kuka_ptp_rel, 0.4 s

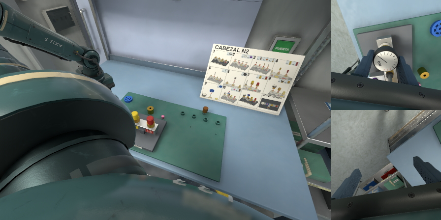R joints 116 56 -93 121 -68 98 -114, 358 -214 330, 0 0 -100, 0 100 0, 110. L joints 25 124 -69 112 -69 46 80, 199 570 137, -1 1 -100, 100 6 -1, 49. Torso joints 489. Base. Head 47 46. Camera 84 59 558, 47 51 -72, 73 -68 0

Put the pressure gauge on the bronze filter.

L: PTP_REL {A1 -0.43, A2 -0.83, A3 -0.53, A4 -0.35, A5 -0.59, A6 -0.92, A7 0.28}
L: GRIP(42.8)
